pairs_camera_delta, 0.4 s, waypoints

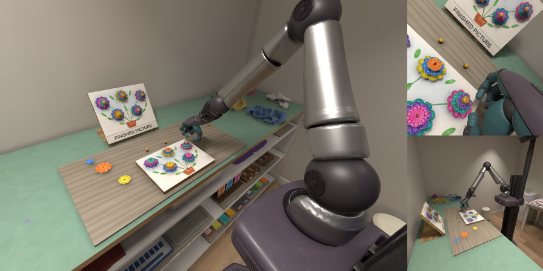R -58 18 821, -9 83 56, -82 -38 43, 14, tips 17 27 107, 17 67 108, 7 44 72, -10 40 63, -22 40 56. Base. Camera 542, 9 -83 -56

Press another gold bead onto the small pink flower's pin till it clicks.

position x=+51 y=+4 z=+12 rotation rx=-1.0 ry=+8.9 rz=+6.0 grip=-1 thumb thumb_x=+0 thumb_y=+0 thumb_z=+0 index index_x=+0 index_y=+0 index_z=+0 middle middle_x=+0 middle_y=+0 middle_z=+2 ring ring_x=+0 ring_y=+0 ring_z=+2 little little_x=+0 little_y=+0 little_z=+2 | base forward=+0 left=+0 turn_left=+0.0
